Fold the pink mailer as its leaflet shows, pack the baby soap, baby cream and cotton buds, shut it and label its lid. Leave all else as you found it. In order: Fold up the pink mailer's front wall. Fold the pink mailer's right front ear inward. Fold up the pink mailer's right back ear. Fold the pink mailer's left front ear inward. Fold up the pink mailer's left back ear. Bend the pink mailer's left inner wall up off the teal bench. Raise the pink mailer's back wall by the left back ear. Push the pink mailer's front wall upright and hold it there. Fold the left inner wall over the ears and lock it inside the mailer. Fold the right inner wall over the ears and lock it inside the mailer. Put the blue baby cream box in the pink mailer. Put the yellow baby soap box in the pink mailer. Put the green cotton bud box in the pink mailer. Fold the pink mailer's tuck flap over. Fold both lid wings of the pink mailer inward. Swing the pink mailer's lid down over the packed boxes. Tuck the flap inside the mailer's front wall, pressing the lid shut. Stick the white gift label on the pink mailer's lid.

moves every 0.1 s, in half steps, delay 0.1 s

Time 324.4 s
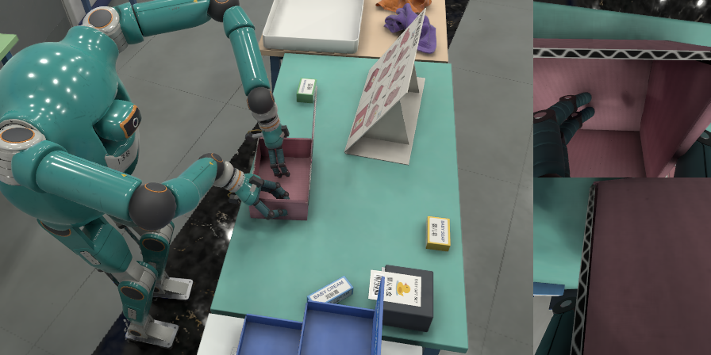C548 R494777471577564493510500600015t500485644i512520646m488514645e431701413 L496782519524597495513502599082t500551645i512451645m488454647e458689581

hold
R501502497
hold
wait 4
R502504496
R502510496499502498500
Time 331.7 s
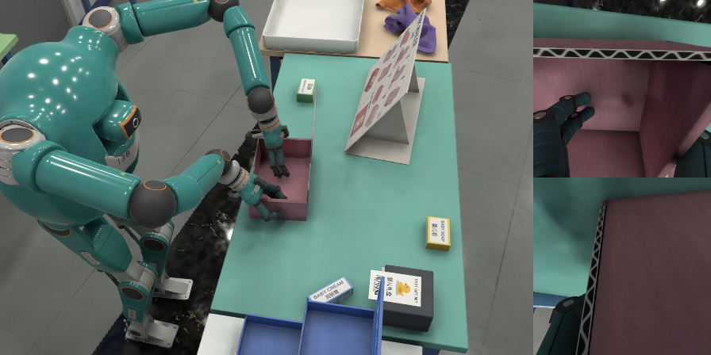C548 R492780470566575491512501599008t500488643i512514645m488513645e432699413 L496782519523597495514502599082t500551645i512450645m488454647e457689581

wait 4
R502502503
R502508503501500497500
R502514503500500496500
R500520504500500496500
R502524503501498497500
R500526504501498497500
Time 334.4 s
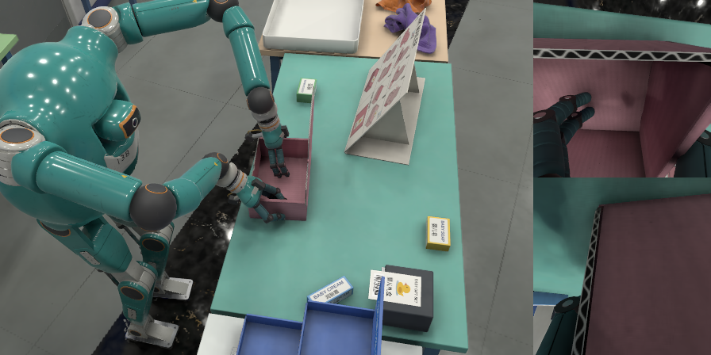C548 R492782470570571490513502599005t500487643i512509643m488509644e432702414 L496782519524597495514502599082t500551645i512450645m488454647e458689581

Rm500497499
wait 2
R498528501t500513495i500496499m500493497 L495526503
R498524501500498493500t500515493i500494498m500491496 L495522503
R498518501501498497500t500517493i500493497m500490496 L495512503
R496512500500498500500i500493497 L492498503
R496508500500498500500m500489496 L489474502
R497506502500500500500i500492497 L488448500t500498501i500501501
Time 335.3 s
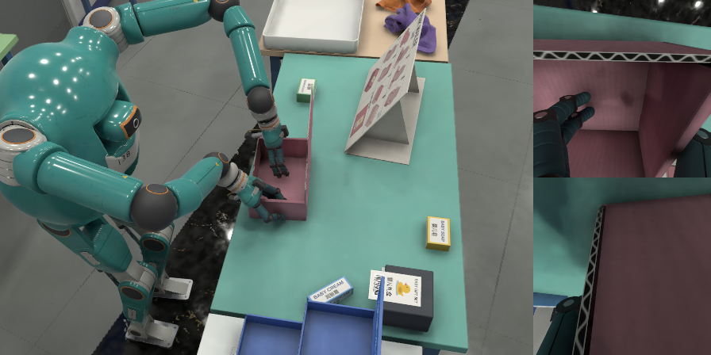C548 R492782470568573490512502599004t500488643i512509644m488510644e432702414 L495782520523597497513500599082t500550645i512449646m488454647e458688581

R497506502m500488495 L484426501t500499500i500503500m500498500
Ri500491496 L478420499t500499500e487446513
R499506498t500510496i500495498m500492497 L474422493m500499500e487446506
R501506497501502502500t500509496 L469430481
R504508488501506502500 L468446471
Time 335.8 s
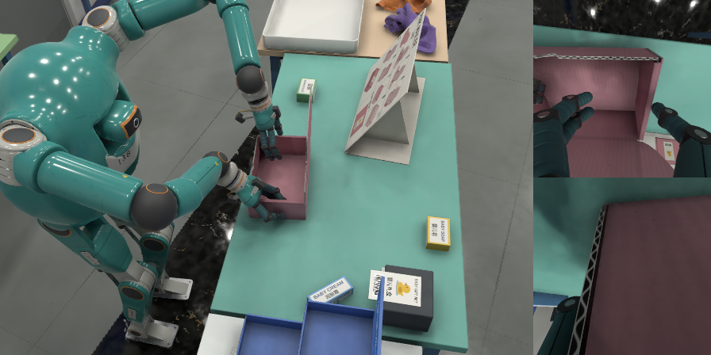C548 R492781470568572490512502599004t500489643i512510644m488510645e431701414 L490761519524597498514498599081t500550645i512452647m488452647e455675585

R506508480500510500500t500512495i500493497m500490496 L469464465
R510506468500516500500 L476480470
R514506463501518502500t500514494i500491497m500488495 L485492476
R512508467501512502500t500511495i500492497m500490496 L493500488
R508506476500506500500i500493497 L498504497
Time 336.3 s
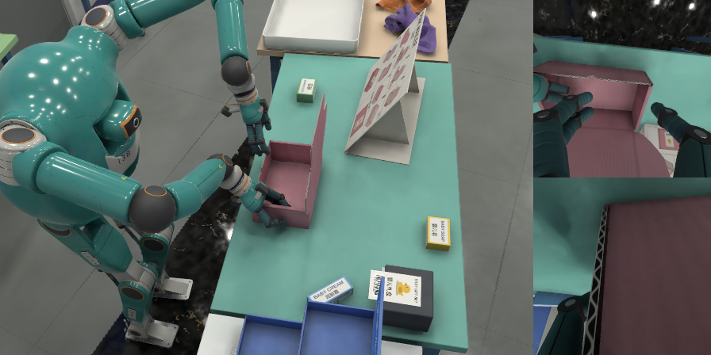C548 R495781463567573483523502597004t500489644i512510644m488510645e431702412 L483750511524597499514498599080t500549645i512452647m488452647e454669580

R505506485501496502500t500510496
R502506492500484504500t500508497i500494498m500492497
R500504496501480509500t500503499i500498499m500497499
R499498498501484513500t500499500i500501500m500501500e497474488
R500488500505490523500t500498500i500501500m500502500
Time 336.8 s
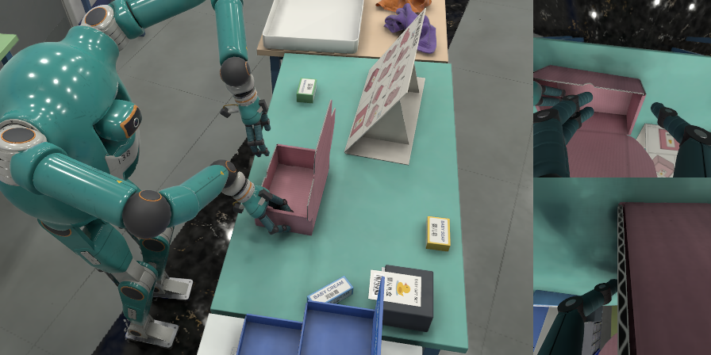C548 R496781459565575488516502599005t500489644i512512645m488510645e429700408 L483750511524597499514498599080t500549645i512452647m488452647e455669580

R498472501506494532500t500500499i500499500m500501500
R490448504506498536500t500499500i500500499m500501500
R480430506505498539500t500494500i500505499m500507500
R467414504506498536500t500481501i500517500m500516501
R458410505506498532500i500518501m500516501e487438491
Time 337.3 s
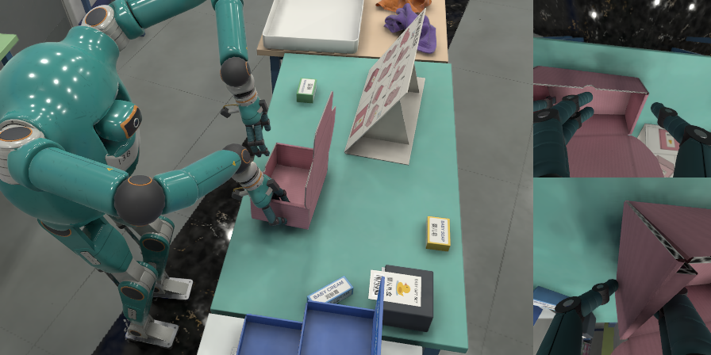C548 R494770460542590495511501599012t500485644i512515645m488514645e429686407 L483750511524597499514498599080t500549645i512452647m488452647e455669580

R459416502503500524500t500489501i500511501e486444492
R465426501502500518500i500504501m500506500e486456492
R474448500500500512500
R484468501
R493486500
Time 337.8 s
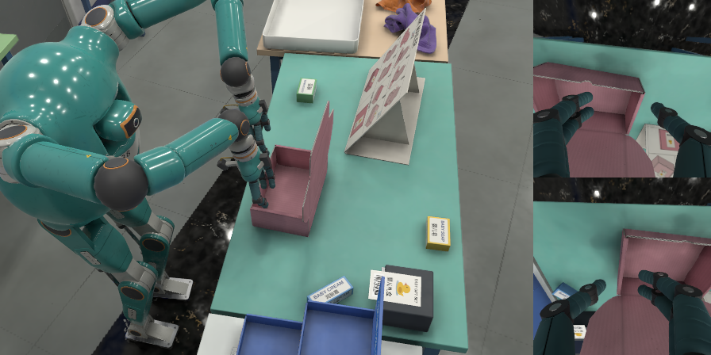C548 R484749460524597498510500599044t500469645i512530646m488530646e425672404 L483751511524597499514498599080t500549645i512452647m488452647e455670580

hold
hold
R504506488500506500500t500495500i500504500m500504500 L506500510498502501500
R508510476499512498500t500487500i500513500m500513500 L517500523498502504500
R515516455498520497500t500480500i500521500m500520500 L530500540496504509500
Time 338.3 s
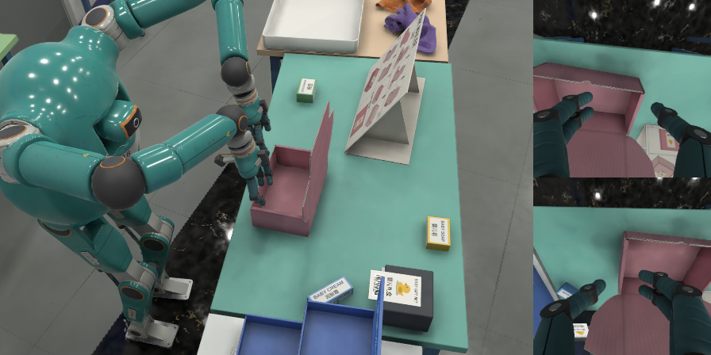C548 R483747459524597497512500599046t500468645i512531647m488531646e424671404 L483751512523597498514499599080t500549645i512452647m488452647e454670581

R520520438497528495500t500478500i500525500m500525500 L540498557494508513500
R526526420496538493500t500474500i500527500m500527500 L550498573493508516500e482510554
R530528408495542492500t500480500i500517500m500517500 L558498582492510517500e481512549
R532528404494544490500t500486499i500513499m500513499 L560498585492510517500e484518543
R532530404494544490500t500496500 L559498583492510517500e492522529
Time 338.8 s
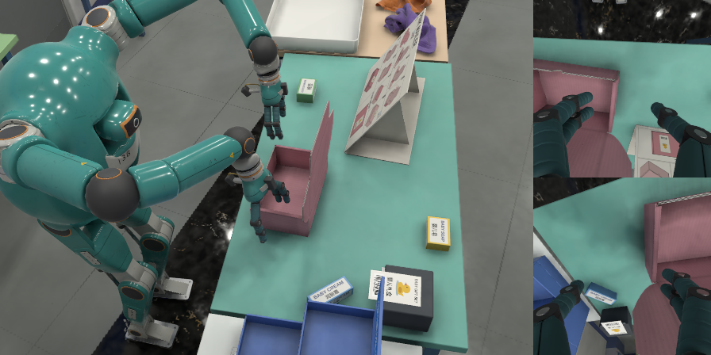C548 R489752441527595487540502592114t500434646i512565647m488565647e421674399 L495750528511599491521507598080t500549645i512452647m488452647e451673594

R531530405495544492500t500497500 L554498575492510517500e496524517
R530528408495544492500 L546498563494508513500e500520504
R528524416495540492500 L533498545495506508500
R522524430496532493500 L518502529497504507500
R518516449497522495500 L508502514499502503500
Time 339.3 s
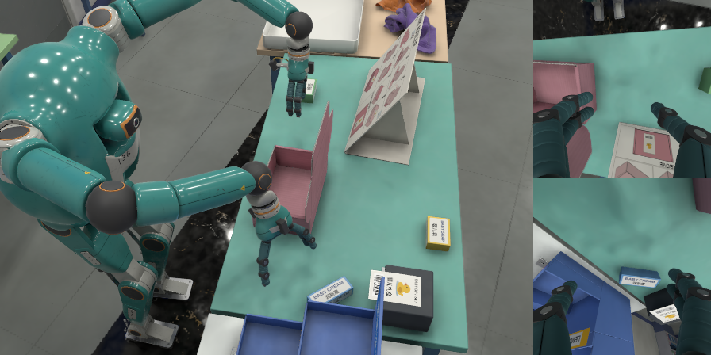C548 R497760415526592471574501567126t500427646i512571647m488571646e421680396 L508749546497599483526517595080t500549645i512452647m488452647e450678598

R511508469498514497500
R505504485
R501502497499502498500
hold
hold
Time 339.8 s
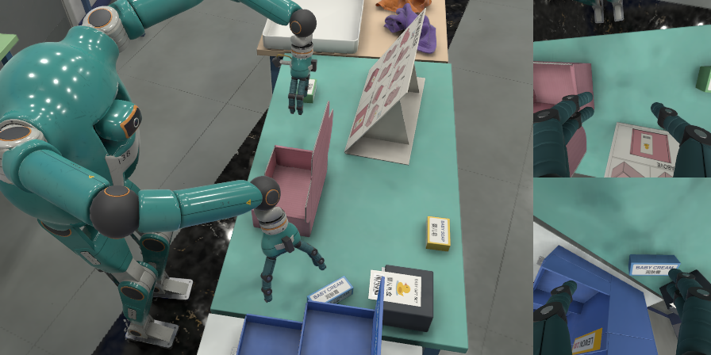C548 R500762406525591466582500558126t500427646i512571647m488571646e421682397 L509749548495598483527518595080t500549645i512452647m488452647e450679597

R500500500
hold
R500498500
R498498501
R498498501
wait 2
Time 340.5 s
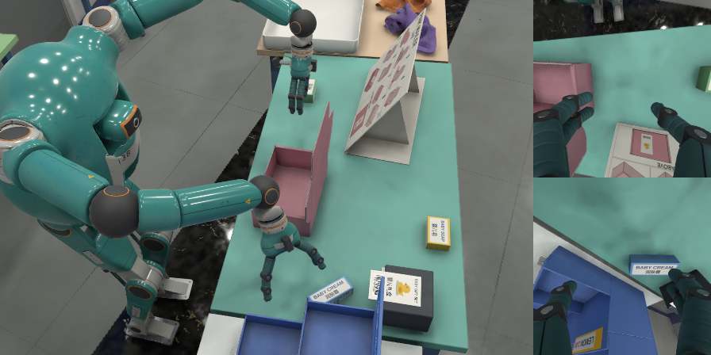C548 R500762407525591466582499558126t500427646i512571647m488571646e421682396 L509749548496598483527517595080t500549645i512452647m488452647e450679597

hold
B502502499
B509508495
B518516490
B527523486
R507504503499500503500 B532527484
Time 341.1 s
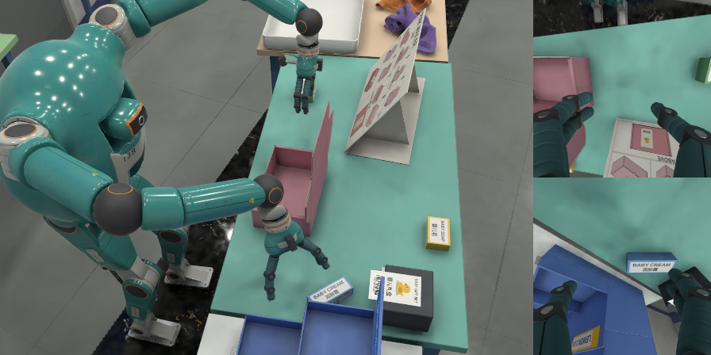C548 R503761407524591466583499556126t500427646i512571647m488571646e424682398 L515748548496599483529517594080t500549645i512452647m488452647e456679599

B535529482
B534529482
B530525484
B523519488
B514512492
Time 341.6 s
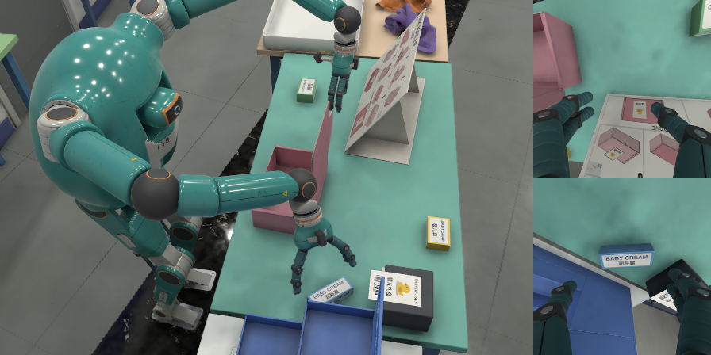C548 R518762409521591464586500551126t500427646i512571647m488571646e438682405 L539749550494598483535518592080t500549645i512452647m488452647e482679603

hold
hold
R494498499
hold
hold
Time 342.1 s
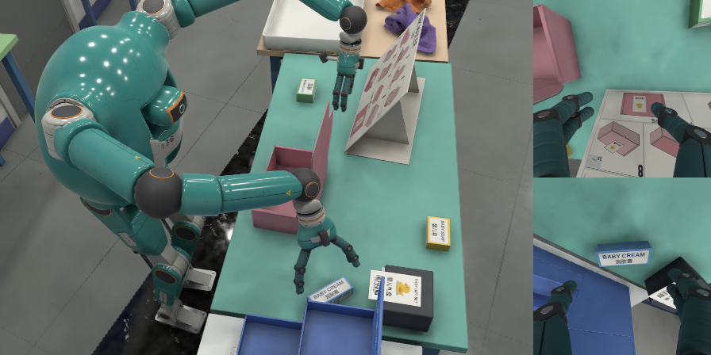C548 R519761409521591464587500550126t500427646i512571647m488571646e440682407 L541749549494598484536517592080t500549645i512452647m488452647e488679604

hold
hold
hold
hold
hold
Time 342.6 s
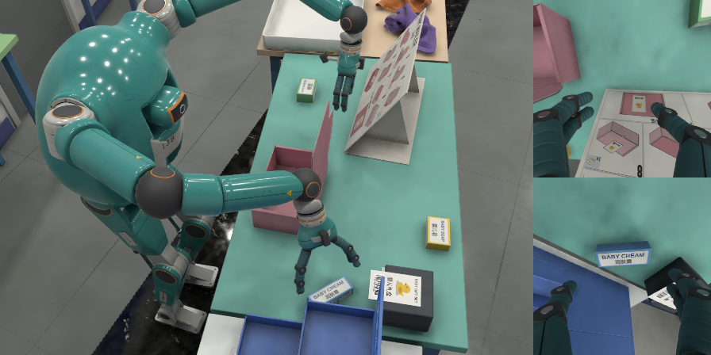C548 R519762409521591464587500550126t500427646i512571647m488571646e440682407 L541749549494598484536517592080t500549645i512452647m488452647e488679604

R503512501
R503526501
R504544502
R506556501
R506560501499502498500
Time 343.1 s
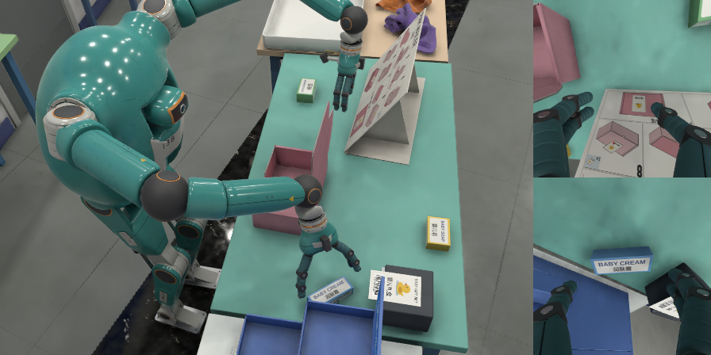C548 R520769410521591464587500550126t500427646i512571647m488571646e442686408 L541749549494598484536517592080t500549645i512452647m488452647e488679604

R503556501t500504500i500496500m500495500
R502546499t500512500i500488500m500488500
R500532500t500512500i500488500m500488500
R500518500t500509500i500489500m500489500
R501508502t500497500i500496500m500501500
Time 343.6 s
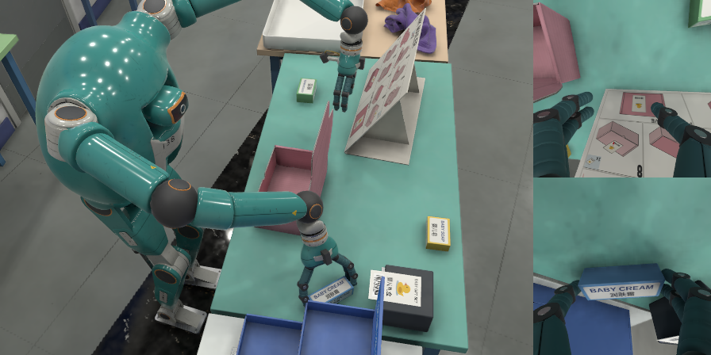C548 R521781409521591463587500549105t500438646i512560647m488560646e444694410 L542749549494598484536517592080t500549645i512452647m488452647e488679604

Rt500498501i500499501m500498501
Rt500504502i500498501m500496501
Rt500510502i500491501m500489501
Rt500511501
R500500500i500491501m500490501
Rt500510501
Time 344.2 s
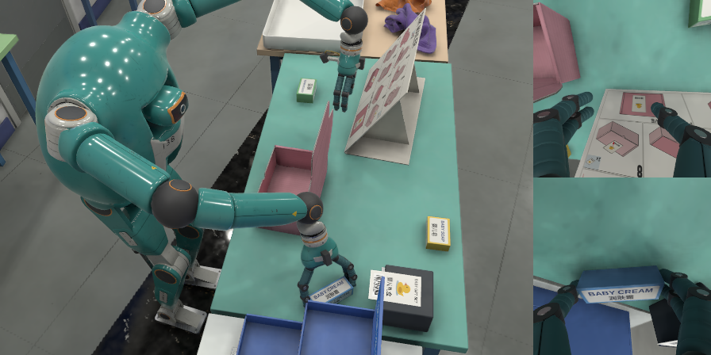C548 R521782410521591463587500549103t500437646i512557647m488557647e444695410 L542749549494598484536517592080t500549645i512452647m488452647e488679604

Ri500491500
hold
hold
hold
R500488500
R500472500e499476498
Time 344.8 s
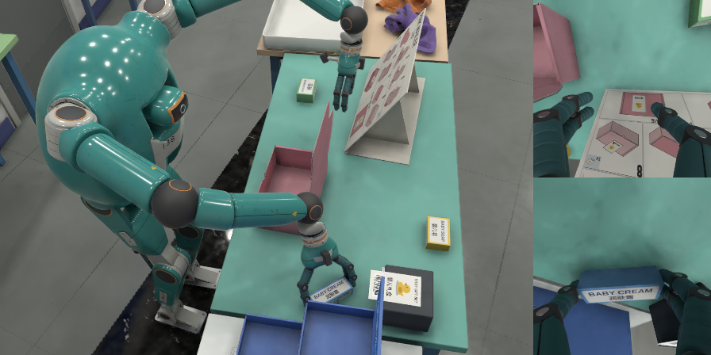C548 R521782410521591463587500549102t500438646i512556647m488557647e444695410 L542749549494598484536517592080t500549645i512452647m488452647e488679604

R500448500
R500428500
R498420501
R498424501
R500444500
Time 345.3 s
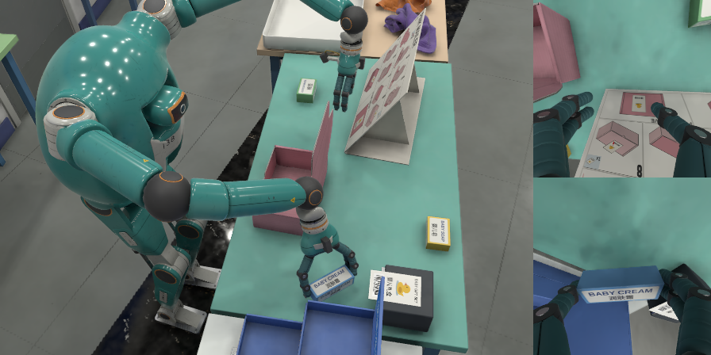C548 R520767410521591463587500549102t500438646i512556647m488557647e442686408 L542749549494598484536517592080t500549645i512452647m488452647e488679604

R502464499
R500484500
hold
hold
hold
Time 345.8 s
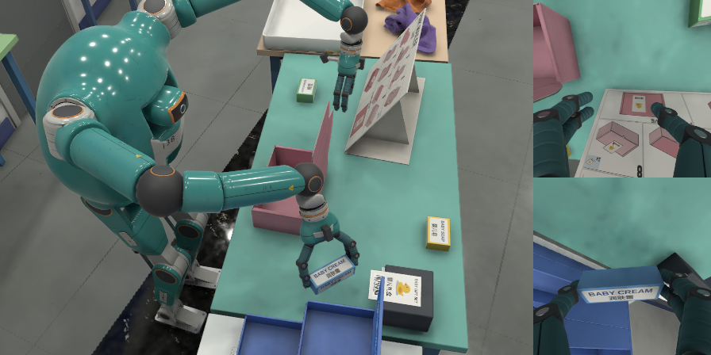C548 R520758410521591463587500549102t500438646i512556647m488557647e441681407 L542749549494598484536517592080t500549645i512452647m488452647e488679604

R487500506500496500500
R472500512498494501500e484484486
R452498521498490501500e471476476
R430498532500484500500e460476466
R411498539500480500500e446474458
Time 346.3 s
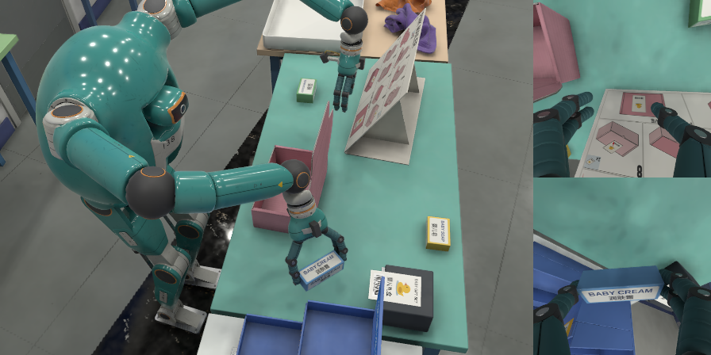C548 R513758413523590464584500555102t500438646i512556647m488557647e437679404 L542749549494598484536517592080t500549645i512452647m488452647e488679604

R397502543500478500500e444478459
R395502547500478500500e447482465
R399502549501478502500e454486472
R422498556501476502500
R449500565500476500500
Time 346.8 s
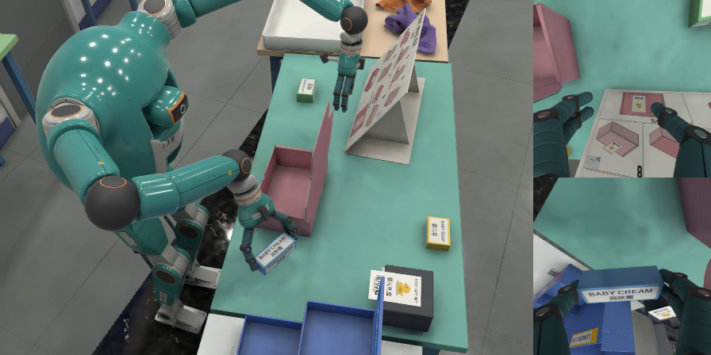C548 R486758426531590470570500571102t500438646i512556647m488557647e423673394 L541749549494598484536517592080t500549645i512452647m488452647e488679604

R487502577498478501500
R520502584499478503500
R544500593501476502500e568502552
R554500598501476502500e571502562
R559500598500478500500e568506568
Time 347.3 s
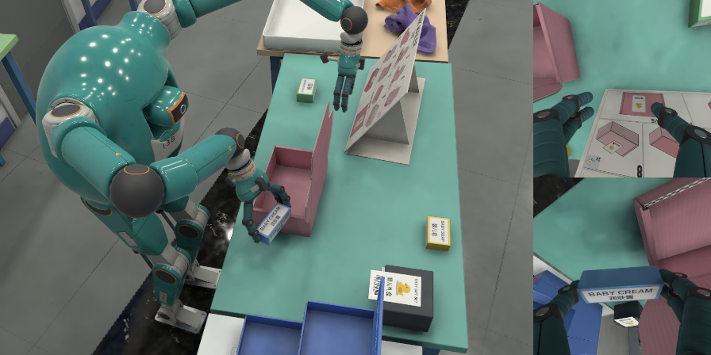C548 R488758449536591478553500585102t500438646i512556647m488557647e432673401 L542749549494598484536517592080t500549645i512452647m488452647e488679604

R560500597500478500500e562510570
R559500598502476499500e556512571
R558504596502476499500e551514570
R550506584502480499500
R542516568500484500500
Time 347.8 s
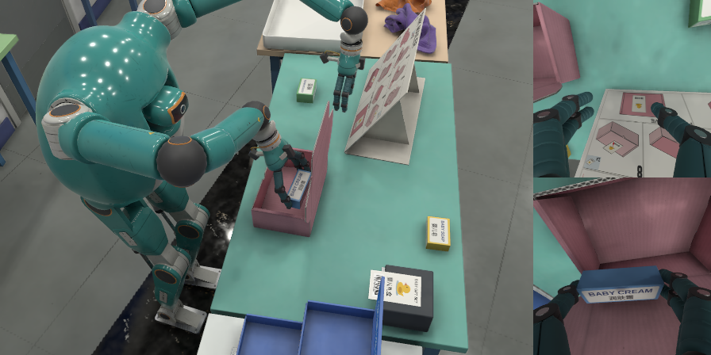C548 R505759476540591486533500594102t500438646i512556647m488557647e449676420 L542749549494598484536517592080t500549645i512452647m488452647e488679604

R529532546500488500500
R517544527
R506552510502498499500
R502554503
R502554499
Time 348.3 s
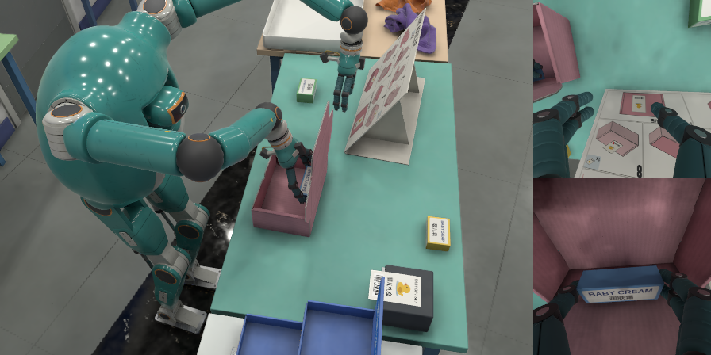C548 R510770485540591489526500597102t500438646i512556647m488557647e456684430 L542749549494598484536517592080t500549645i512452647m488452647e488679604

R503548498e504526510
R503536498
R507524496
R504516500
R504506500
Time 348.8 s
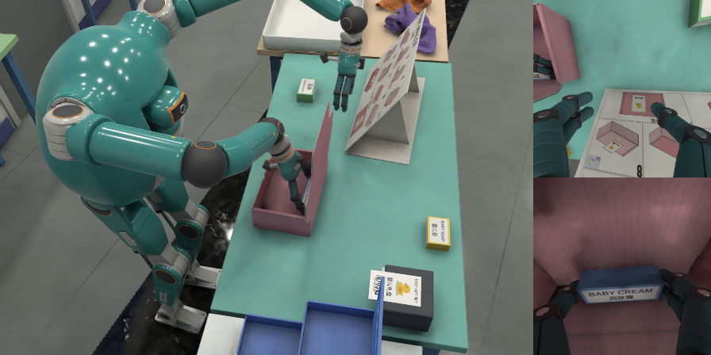C548 R512780485541591489526500597102t500438646i512556647m488557647e457691432 L542749549494598484536517592080t500549645i512452647m488452647e488679604

hold
R502500499
hold
hold
R500500500 L488498500500502500500t500498500i500503500m500502500
L472498501502504499500t500495500i500505500m500504500
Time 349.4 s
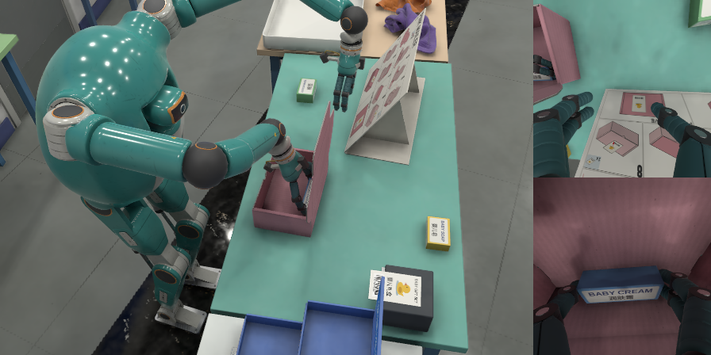C548 R512781485541591489526500597102t500438646i512556647m488557647e457692432 L541749549494598484536517592080t500549645i512452647m488452647e488679604

R500502500 L452496502503506498500t500498500i500502500m500502500
Rt500507501i500493501m500494500 L434494504503508498500t500494500i500505500m500505500
Rt500502500i500498500m500498500 L415492504503510498500t500501500i500499500m500499500
Rt500499500i500501500m500501500 L404490501505512497500m500499500e470474542
R500496500t500498500i500502500m500502500 L403492492505514497500i500498500e476476529
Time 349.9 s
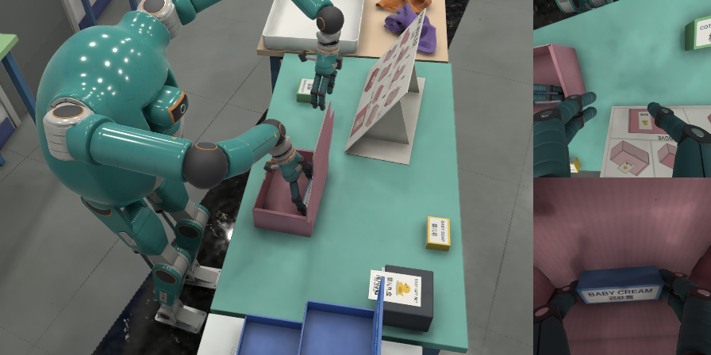C548 R512781485541591489526500597103t500436646i512557647m488557647e457692432 L524748550495599487543514589072t500545645i512456647m488456647e483675613

R500490500t500497500i500503500m500503500 L406494481506514499500t500501500e485480514
R500478500 L411496464506512499500
R497464499 L418498448506512499500
R496444500t500502500i500503500m500502500 L423500437506514499500
R494426499t500503500 L426498431505514497500
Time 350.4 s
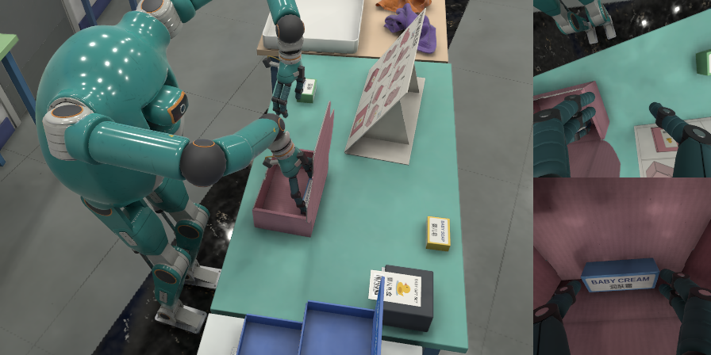C548 R512775485541591489526500597110t500433645i512560647m488560647e456689431 L499746541497600494554507584075t500547645i512455647m488455647e480670615

R486422485502500503500e484444475 L424500427505512497500e530486432
R476428470504498507500m500501500 L425500429506512499500e530486420
R465444448506498510500 L434500435504512500500e525490423
R457462430510498515500 L444500445503510498500
R448476417512498519500 L460500462502506499500
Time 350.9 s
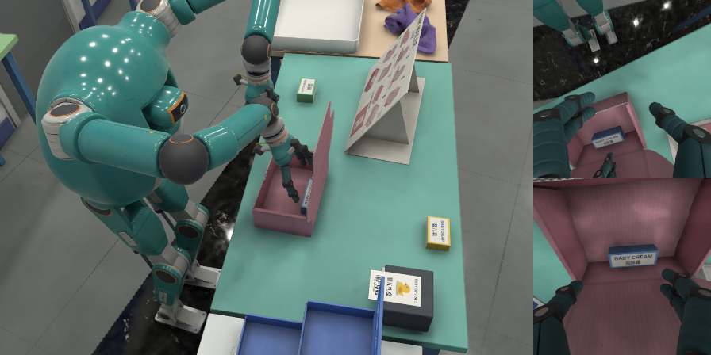C548 R505756476536593493525497597109t500436646i512562647m488562647e450676422 L480746523499600499564501577075t500547645i512455647m488455647e488667595

R444482410513498518500 L475500475502504499500
R443486408514498519500e420490418 L489500490
R444486407514498519500e418490429 L496500498
R444486407513498520500e416494437
R446488409513498520500e419498447
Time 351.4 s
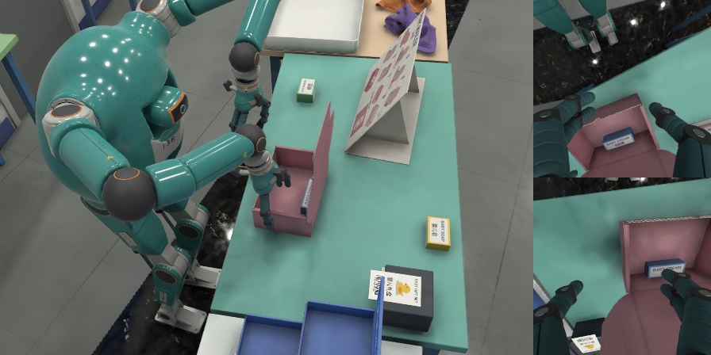C548 R490752452519598507525489596109t500436646i512562647m488562647e429673399 L475746518500600500566500576075t500547645i512455647m488455647e490666587

R451488418512498519500e429498457
R457492430510498515500e440500469
R471492450506498510500
R483494468504500507500
R492500486
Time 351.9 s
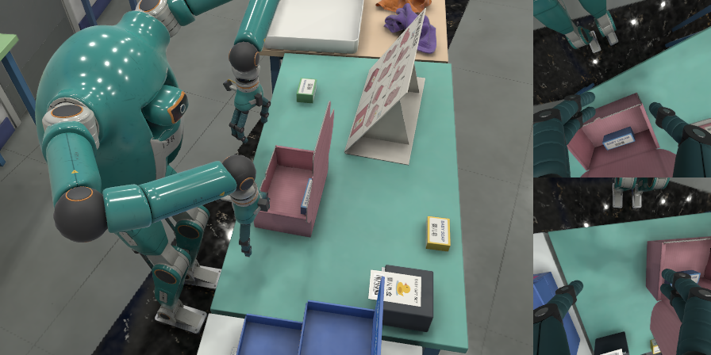C548 R478749433506599516525483595109t500436646i512562647m488562647e411672388 L475746518500600500566500575075t500547645i512455647m488455647e489666587

hold
R500500500
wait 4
L502498499
hold
hold
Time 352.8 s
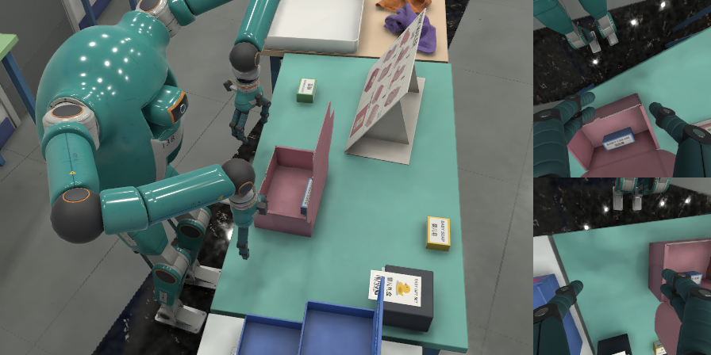C548 R477749432505599516526483595109t500436646i512562647m488562647e410673388 L475746518500600500566500575075t500547645i512455647m488455647e489666587

hold
B501500497
B504502489
B508504478
B512506467
B516507456
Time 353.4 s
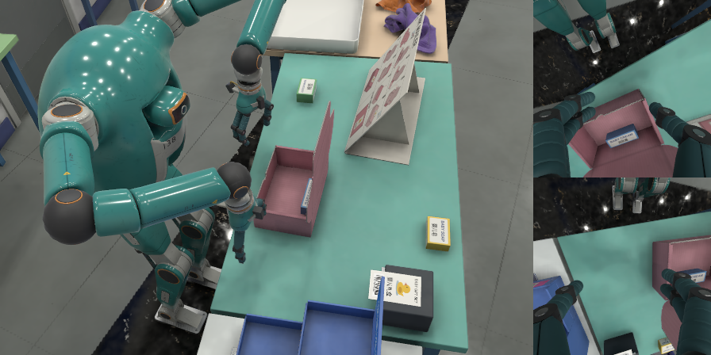C548 R475749428506599516530483594109t500436646i512562647m488562647e407673387 L477746514500600500569500572075t500547645i512455647m488455647e493666584

L500500500 B519508447
B522509439
B524511432
B526511427
B527511425
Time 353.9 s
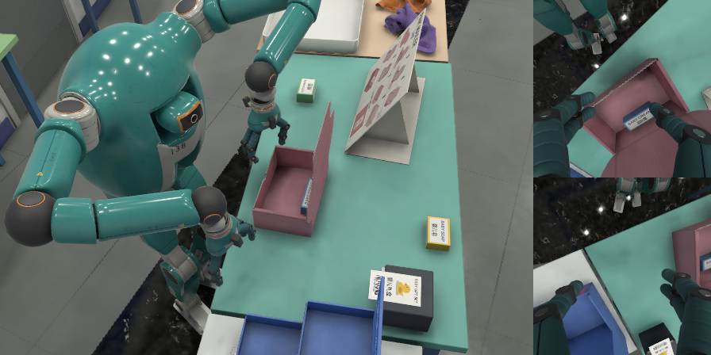C548 R465749412509599514551483585109t500436646i512562647m488562647e391673387 L486746495500600500584500555075t500547645i512455647m488455647e516666561

B528512424
B528512424
B527511426
B525510431
B522510437
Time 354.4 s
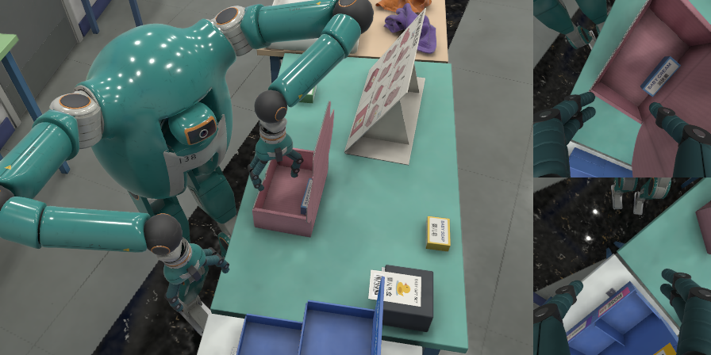C548 R447749394513599511573483567109t500436646i512562647m488562647e368673392 L491746468500600500596500529075t500547645i512455647m488455647e539666523

B520509444
B517507453
L500500500 B513506463
B509504474
B505502485
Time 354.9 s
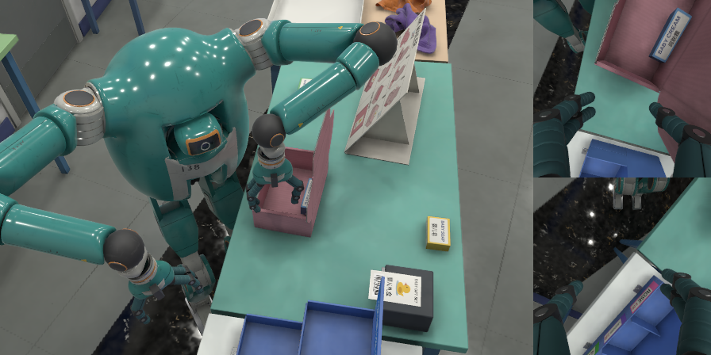C548 R433749386515599509584483552109t500436646i512562647m488562647e354673399 L490746451500600500599500511075t500547645i512455647m488455647e548666493

hold
hold
hold
hold
hold
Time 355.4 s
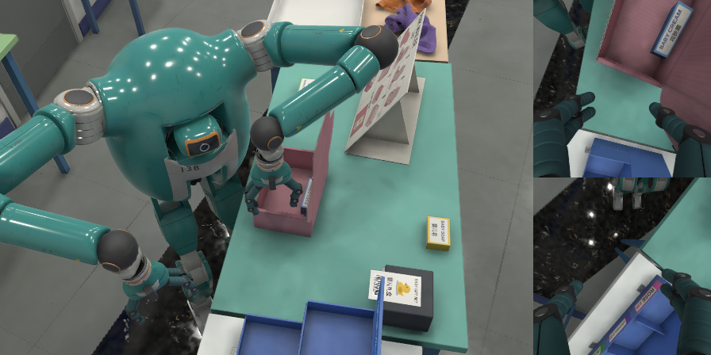C548 R432749386515599508584483551109t500436646i512562647m488562647e353673400 L490746449500600500600500509075t500547645i512455647m488455647e548666489

L490500492
L479500482500502500500
L464500466
L458500451500504500500
L471500438500506500500
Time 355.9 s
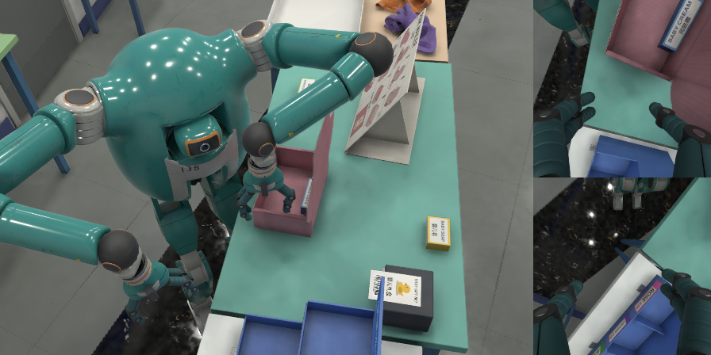C548 R432749386515599508584483551109t500436646i512562647m488562647e353673400 L484746444500600500600500508075t500547645i512455647m488455647e545667484

L493500429500506500500
L525500423500506500500e486510481
L553500422498506501500e497512492
L568500424498506501500e503516498
L574502430500504500500e502518496
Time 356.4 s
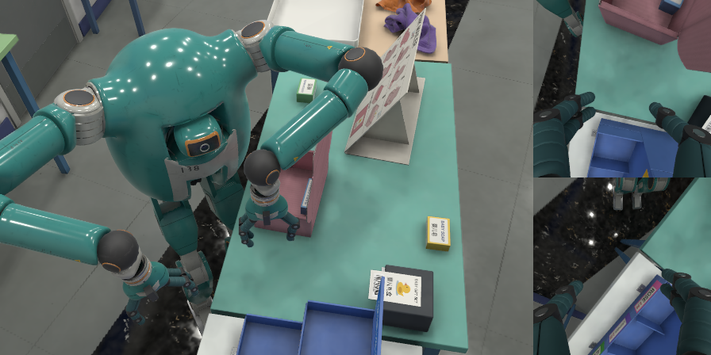C548 R432749386515599508584483551109t500436646i512562647m488562647e353673400 L489746423500600500600500502075t500547645i512455647m488455647e538670476

L580502447499504498500
L585508470499506498500
L591510498499506498500
L593512520500506500500
L596516537500506500500e545504557
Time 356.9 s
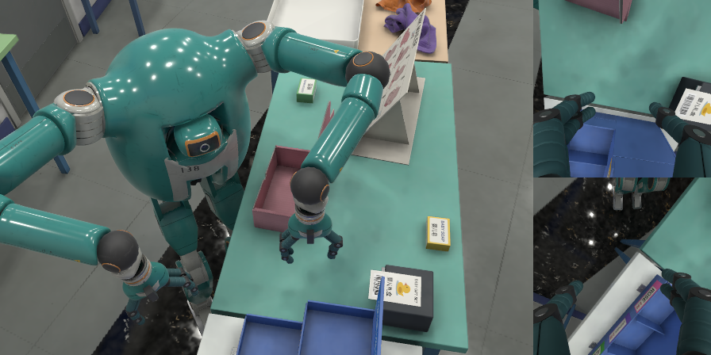C548 R432749386515599508584483551109t500436646i512562647m488562647e353673400 L513748415500600501600500497075t500547645i512455647m488455647e543675479

L598516543500506500500e544500562
L599516545500506500500e542504563
L599518545500506500500e538510561
L599516545499506498500e533508560
L598514543499504498500e526506557
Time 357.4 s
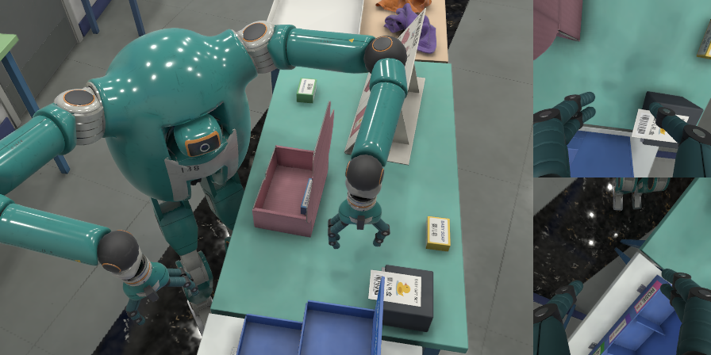C548 R432749386515599508584483551109t500436646i512562647m488562647e353673400 L540752427500600500600500491075t500547645i512455647m488455647e555677495

L597518546500504500500e523510552
L597518546500506500500e521510548
L599518545500506500500e517510542
L598516543500506500500
L598514543500506500500
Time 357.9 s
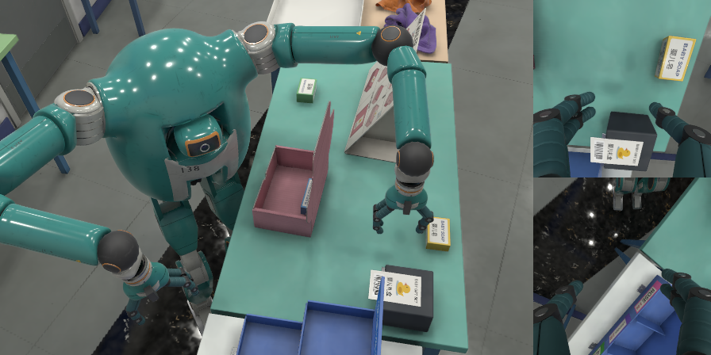C548 R432749386515599508584483551109t500436646i512562647m488562647e353673400 L567757439500600500599500486075t500547645i512455647m488455647e561679509

L596518544502506499500
L586514540
L572512533500504500500
L552508522
L532506513e500500500
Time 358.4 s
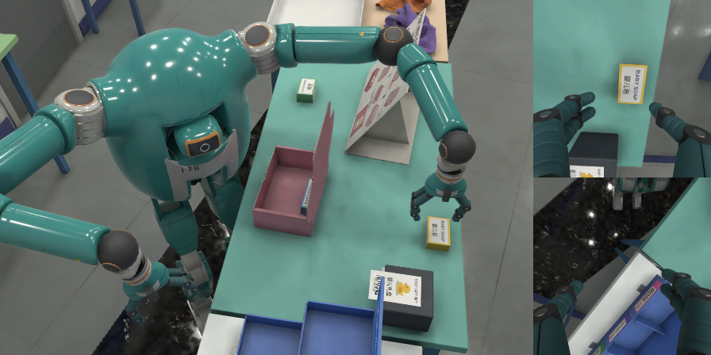C548 R432749386515599508584483551109t500436646i512562647m488562647e353673400 L590761450499600500598501481075t500547645i512455647m488455647e563684516

L514504508
L504500502
L500498500499502498500
hold
L499500498500500500500
